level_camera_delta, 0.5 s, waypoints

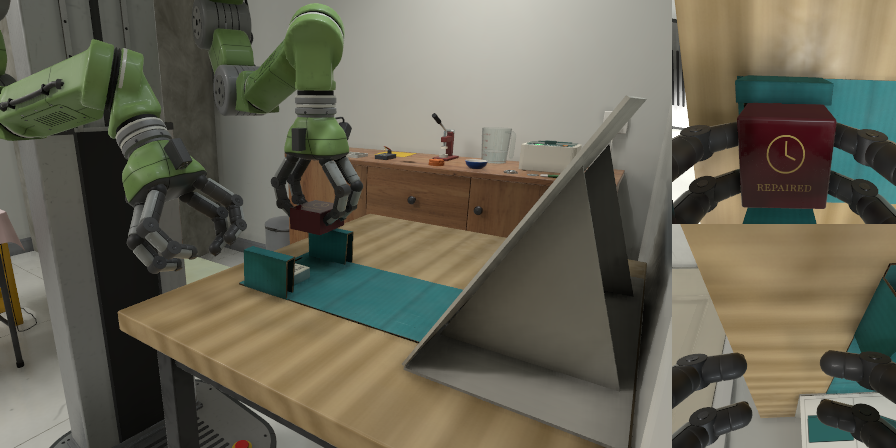R -153 186 501, 49 82 -30, 56 -3 83, 45, tips 18 -30 130, 18 30 131, -18 30 131, -18 -30 130. L -28 175 665, 0 100 1, 83 0 -56, 51, tips 19 34 140, 18 -33 138, -18 -33 138, -18 34 139. Base. Camera 262, 0 27 96, 100 -1 0

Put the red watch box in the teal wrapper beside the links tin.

R500500501500500500499t500500500i500500500m500500500r500499500 L495560493499500501486t500471489i500538483m500539483r500460482 B501499500
